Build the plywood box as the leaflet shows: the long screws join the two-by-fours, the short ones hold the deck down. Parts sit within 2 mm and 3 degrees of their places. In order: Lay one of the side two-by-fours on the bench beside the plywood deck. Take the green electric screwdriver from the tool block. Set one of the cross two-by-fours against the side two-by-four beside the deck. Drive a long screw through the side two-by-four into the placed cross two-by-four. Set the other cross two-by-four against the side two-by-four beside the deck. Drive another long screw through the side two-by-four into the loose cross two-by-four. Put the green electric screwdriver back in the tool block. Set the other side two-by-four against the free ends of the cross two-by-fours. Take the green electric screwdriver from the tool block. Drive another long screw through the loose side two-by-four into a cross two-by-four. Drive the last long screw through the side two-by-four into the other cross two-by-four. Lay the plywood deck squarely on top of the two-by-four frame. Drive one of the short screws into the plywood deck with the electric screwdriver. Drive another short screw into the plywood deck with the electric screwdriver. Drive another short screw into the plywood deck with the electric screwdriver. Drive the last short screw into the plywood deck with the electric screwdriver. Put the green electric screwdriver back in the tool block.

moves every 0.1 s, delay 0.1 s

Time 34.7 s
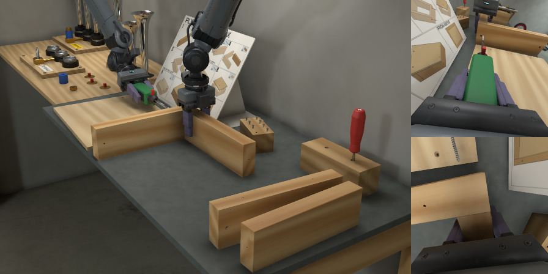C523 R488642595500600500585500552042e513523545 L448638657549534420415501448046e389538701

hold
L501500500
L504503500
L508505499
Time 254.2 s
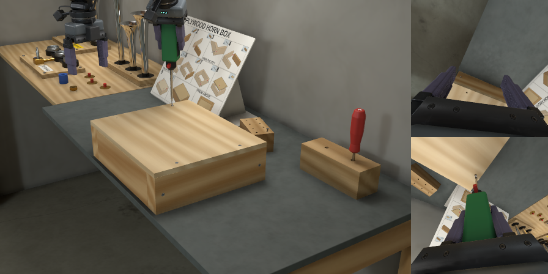C523 R471583605507594533402500521046e501497519 L414599606500600500567500574094e373495658

R499506497
R500506497
R501506497
hold
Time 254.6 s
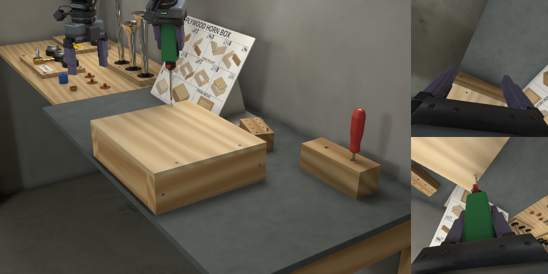C523 R471583604506594533402499521046e502498519 L414599606500600500567500574094e373495658

R502507498
R501507499
hold
hold
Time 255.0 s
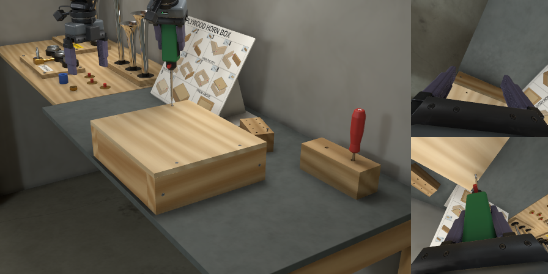C523 R472583605506594533402499521046e502498519 L414599606500600500567500574094e373495658

R500507498
hold
hold
hold
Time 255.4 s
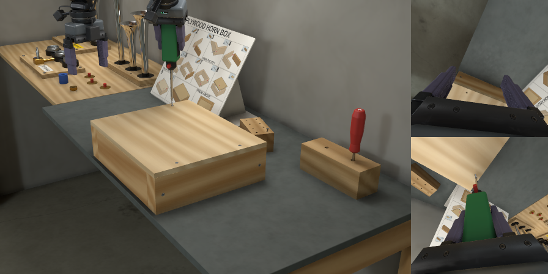C523 R472583605506594533402499521046e502498519 L414599606500600500567500574094e373495658

hold
hold
R500503498
R500500498
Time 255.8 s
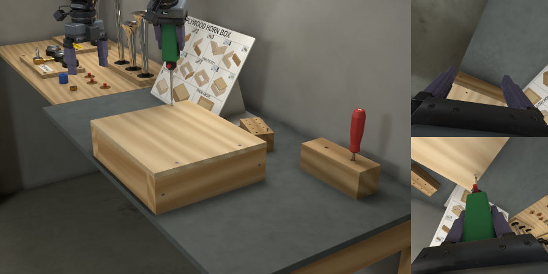C523 R472583605507594533402499521046e502498519 L414599606500600500567500574094e373495658

R501498499
R501496499
R500495500
hold
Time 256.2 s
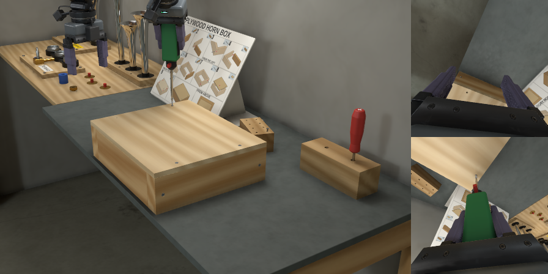C523 R472582604507594533402500521046e502497518 L413599606500600500567500574094e373495658

hold
hold
R501501501
R500502500
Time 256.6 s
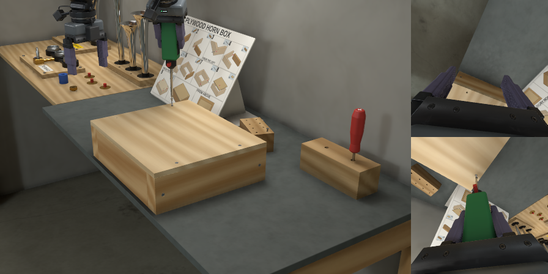C523 R472582604507594533402500521046e502497519 L413599606500600500567500574094e373495658

R500503500
R500504500
R500505499
R499506499
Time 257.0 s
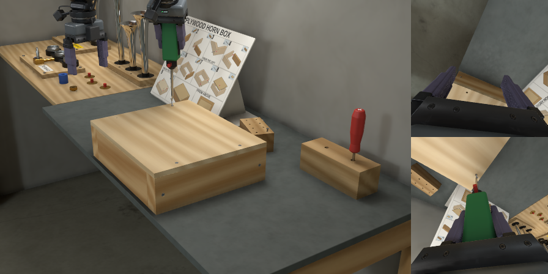C523 R472582605507594533402500521046e502497519 L414599606500600500567500574094e373495658

R500506498
hold
hold
R502504498
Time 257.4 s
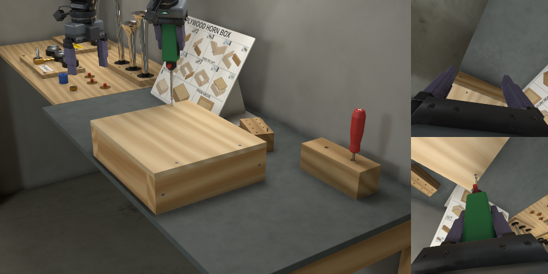C523 R472583605506594534402499521046e502498518 L413599606500600500567500574094e373495658

R502504499
R501504500
hold
R500505500
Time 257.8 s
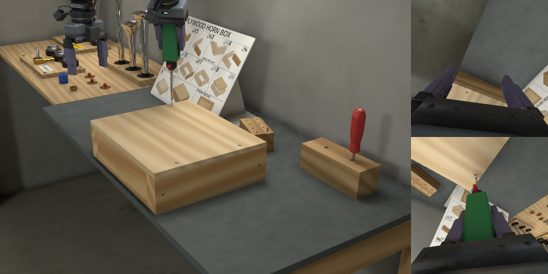C523 R472583605506594533402499521046e502498519 L413599606500600500567500574094e373495658

R499505500
R499505499
R499505498
R499505498
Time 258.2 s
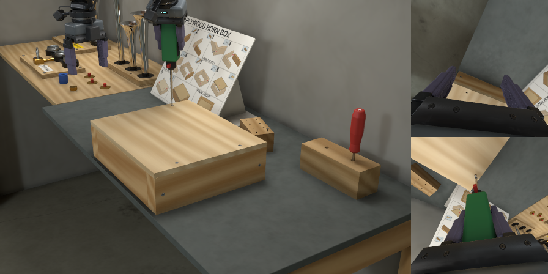C523 R471583605507594533402500521046e501498519 L414599606500600500567500574094e373495658

R499505497
R500506497
R501506497
R501506497e501499499
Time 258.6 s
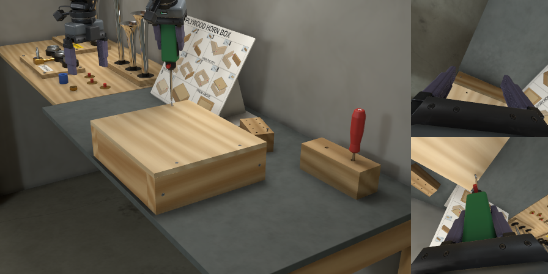C523 R471583605507594533402499521046e502498518 L414599606500600500567500574094e373495658

R501506498
R501506499
hold
hold
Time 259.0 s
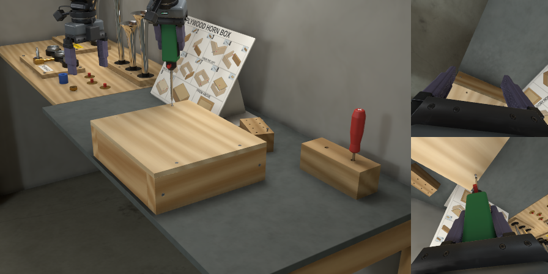C523 R472583605506594533402499521046e502497519 L414599606500600500567500574094e373495658

hold
hold
hold
hold
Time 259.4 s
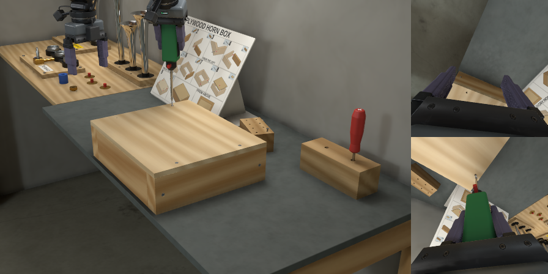C523 R472583605506594533402499521046e502497519 L414599606500600500567500574094e373495658

hold
R500503498
R500500498
R501498499
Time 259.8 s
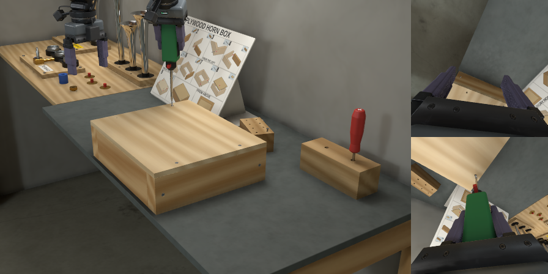C523 R472583604507594534402499521046e502497519 L413599606500600500567500574094e373495658

R501496500
R501495501
hold
hold
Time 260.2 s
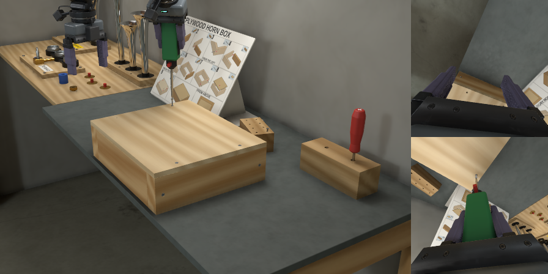C523 R472582604507594533402500521046e502496519 L413599606500600500567500574094e373495658

R500500500
R500501500
R500502500
R500502500
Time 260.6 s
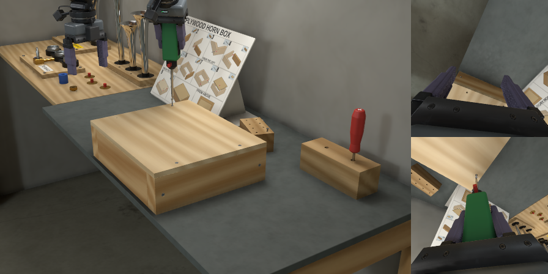C523 R472582604507594533402500521046e502497519 L413599606500600500567500574094e373495658

R500503500
R500504500
R500503500
R501504499
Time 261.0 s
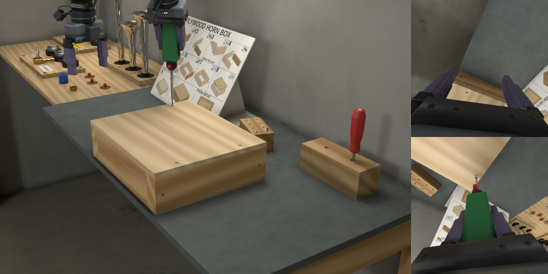C523 R472583604507594533402500521046e502497519 L414599606500600500567500574094e373495658

hold
hold
hold
R501504500
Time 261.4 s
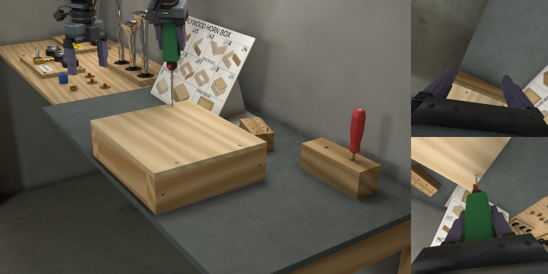C523 R472583604506594533402499521046e502497519 L413599606500600500567500574094e373495658

R501504501
R500504501
R499504501
R498504501
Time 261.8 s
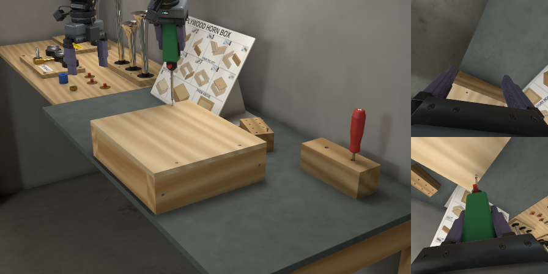C523 R472583605506595532402500521046e501497519 L414599606500600500567500574094e373495658

R498504501
R498504500
R498504499
R498504498
